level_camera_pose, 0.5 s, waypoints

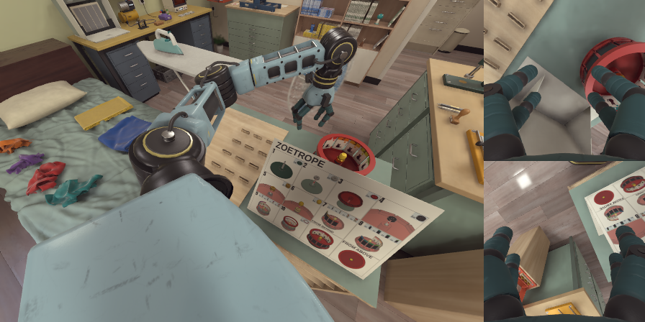R 423 268 -68, 0 100 0, -52 0 85, 112, tips 19 -66 131, 19 66 131, -19 66 131, -19 -66 131. L 231 374 441, 3 100 -1, 99 -3 16, 60, tips 18 38 131, 19 -38 131, -19 -38 131, -19 38 131. Base. Head 59 54. Camera 624, 0 81 59, 100 0 0
R606567233500600500448500585112t500500500i500500500m500500500r500500500 L558593360503600499599497516060t500500500i500500500m500500500r500500500 B500500500 E500500

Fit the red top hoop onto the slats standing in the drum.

done
